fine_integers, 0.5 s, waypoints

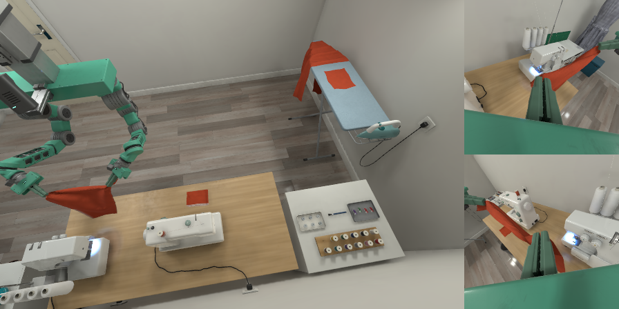R 509 -114 437, 62 69 -38, 74 -67 -1, 2. L 508 193 435, 62 -69 -38, -74 -67 1, 2. Base. Camera 938 821 1377, -47 4 -88, 15 99 -4
50927,-11364,43653,-20878,-9240,-14013,166,50807,19281,43526,20905,-9250,13966,180,0,0,0

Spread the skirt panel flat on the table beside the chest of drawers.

50896,-11367,43618,-20872,-9250,-14012,0,50777,19280,43477,20907,-9250,13961,0,-8,12,0
